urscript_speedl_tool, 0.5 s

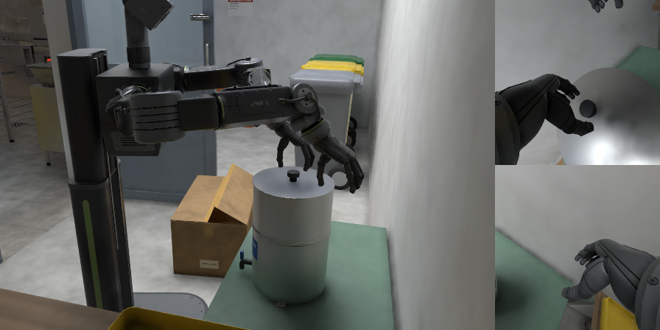R 202 365 854, 0 100 0, 96 0 -29, 56, tips 12 5 104, 18 73 105, 3 73 105, -11 74 102, -23 75 92. L 129 404 1070, 0 100 -1, -94 0 33, 57, tips 13 -5 104, 17 -74 105, 4 -75 105, -10 -70 103, -25 -73 92. Base. Camera 772, 0 35 94, 100 -1 0

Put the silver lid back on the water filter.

speedl(in_tool([0.001, -0.001, 0.000, 0.00, 0.00, 0.00]), a=5) # right
rq_move(80) # right
set_thumb([0.000, 0.000, 0.000]) # right
set_index([0.000, 0.000, 0.000]) # right
set_middle([0.000, 0.000, 0.000]) # right
set_ring([0.000, 0.000, 0.000]) # right
set_little([0.000, 0.000, 0.000]) # right
speedl(in_tool([-0.174, 0.062, -0.079, 0.00, 0.00, 0.00]), a=5) # left
rq_move(76) # left
set_thumb([0.000, 0.000, 0.000]) # left
set_index([0.000, 0.000, 0.000]) # left
set_middle([0.000, 0.006, 0.000]) # left
set_ring([0.000, 0.000, 0.000]) # left
set_little([0.000, 0.000, 0.000]) # left
set_base([0.000, 0.000, 0.000])
